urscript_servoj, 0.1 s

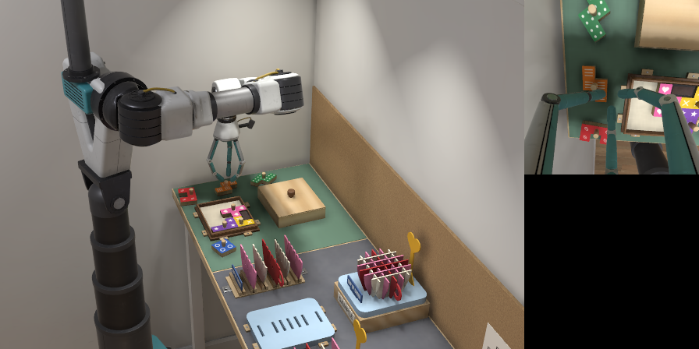R joints 87 9 -112 84 -91 67 29, 448 93 74, -1 0 -100, -67 -74 1, 23, tips 0 -18 199, 15 9 199, -16 9 199. Torso joints 472. Base. Camera -688 -1647 1375, 50 69 -53, 81 -59 0
servoj([1.5159, 0.1527, -1.9605, 1.4742, -1.5850, 1.1720, 0.4978])
rq_move(221)
set_thumb([0.000, -0.018, 0.199])
set_index([0.015, 0.009, 0.199])
set_middle([-0.016, 0.009, 0.199])
set_torso([0.472])
set_base([0.000, 0.000, 0.0000])

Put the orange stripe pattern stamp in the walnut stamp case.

servoj([1.4834, 0.0708, -1.9519, 1.3539, -1.5814, 1.1745, 0.4889])
set_base([0.000, 0.000, 0.0003])
